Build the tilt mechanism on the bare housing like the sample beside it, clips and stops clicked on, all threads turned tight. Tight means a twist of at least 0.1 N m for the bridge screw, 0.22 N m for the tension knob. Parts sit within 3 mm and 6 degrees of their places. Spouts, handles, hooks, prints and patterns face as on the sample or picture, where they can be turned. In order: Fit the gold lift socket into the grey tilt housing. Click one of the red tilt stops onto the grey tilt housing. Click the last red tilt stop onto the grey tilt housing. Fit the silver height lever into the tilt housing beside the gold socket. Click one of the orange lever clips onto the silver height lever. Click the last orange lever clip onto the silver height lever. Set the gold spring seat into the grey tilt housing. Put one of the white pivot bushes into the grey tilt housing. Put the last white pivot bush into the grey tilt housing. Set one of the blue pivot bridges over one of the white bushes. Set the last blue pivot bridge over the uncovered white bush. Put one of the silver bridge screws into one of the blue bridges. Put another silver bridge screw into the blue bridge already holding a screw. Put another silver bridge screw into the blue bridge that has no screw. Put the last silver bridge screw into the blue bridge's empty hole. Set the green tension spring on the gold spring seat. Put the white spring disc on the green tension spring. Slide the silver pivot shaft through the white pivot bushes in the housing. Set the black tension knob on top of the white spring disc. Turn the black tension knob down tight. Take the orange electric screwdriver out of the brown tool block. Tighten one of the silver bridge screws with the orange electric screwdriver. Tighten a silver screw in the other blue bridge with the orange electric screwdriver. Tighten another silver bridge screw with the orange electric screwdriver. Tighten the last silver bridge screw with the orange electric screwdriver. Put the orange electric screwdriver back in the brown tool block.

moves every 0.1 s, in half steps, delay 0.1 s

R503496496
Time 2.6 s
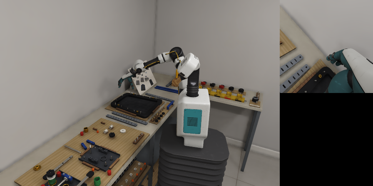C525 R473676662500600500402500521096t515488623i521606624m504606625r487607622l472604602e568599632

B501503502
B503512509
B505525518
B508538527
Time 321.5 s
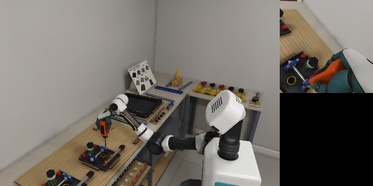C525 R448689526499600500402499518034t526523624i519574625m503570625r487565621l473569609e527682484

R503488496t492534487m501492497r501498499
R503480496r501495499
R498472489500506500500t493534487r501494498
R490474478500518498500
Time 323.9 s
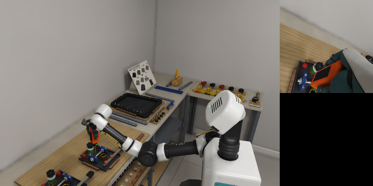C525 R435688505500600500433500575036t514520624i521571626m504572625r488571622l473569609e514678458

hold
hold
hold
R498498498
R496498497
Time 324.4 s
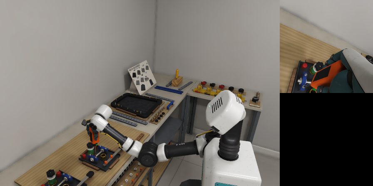C525 R435688505500600500433500575036t514520624i521571626m504572625r488571622l473569609e514679458

R497498495
R502498492
R505498493
R507498493
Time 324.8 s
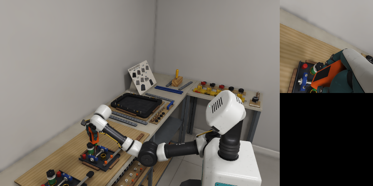C525 R434688505500600500433500575036t514520624i521571626m504572625r488571622l473569609e514678458

R509498498
R508498500t501537487i499481495r500490496
R506498503
R503498505
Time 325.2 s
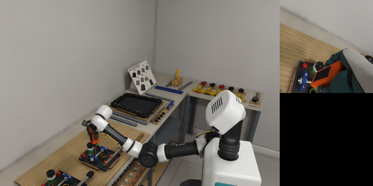C525 R435688505500600500433499575036t514521624i521571626m504572625r488571622l473569609e515679458

R499498504r501492497
R496498501
R494498497
R495498495
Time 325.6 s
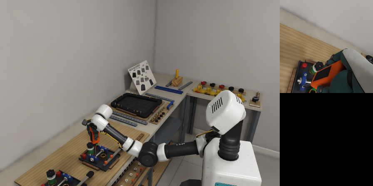C525 R435688506500600500433500575036t514521624i520571626m504572625r487571621l473569609e514679458

R499498494
R505498495
hold
hold
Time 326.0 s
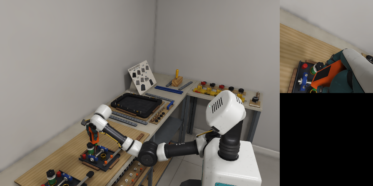C525 R434688505500600499433500575036t514521624i520571626m504572625r487571621l473569609e514678458

hold
hold
hold
R496496497
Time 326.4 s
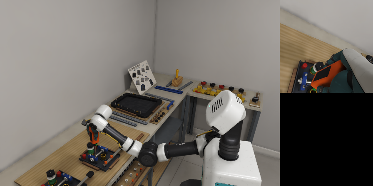C525 R435688505500600500433500575036t514521624i520571626m504572625r487571621l473569609e514679458

R494494497
R495494493
R500494490
R506494491
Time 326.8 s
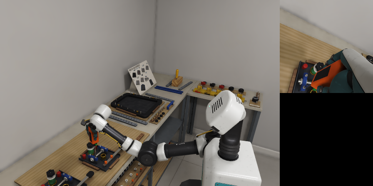C525 R434688505500600499433501575036t514521624i520571626m504572625r487571621l473569609e514678458

R511494494
R513494498
R512496502
R507496505
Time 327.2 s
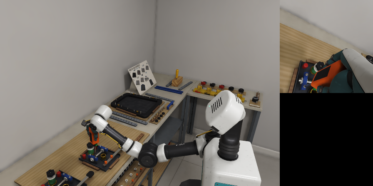C525 R435688504500600500433500575036t515521624i520572626m504572625r487571621l473569609e515679457

R502496509
R497496506
R493494503
R491494496
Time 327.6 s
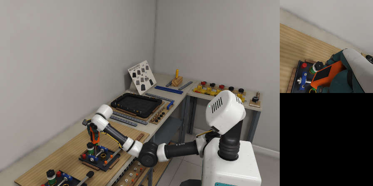C525 R435688506499600500433500575036t514521624i520571626m504572625r487571621l473569609e515679459

R493494493
R500494492
R507494493
hold
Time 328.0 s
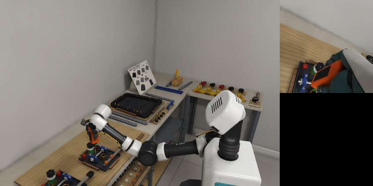C525 R434688505500600499434501575036t514521624i520572626m504572625r487571621l473569609e514678458

hold
hold
R503500496
R503504496
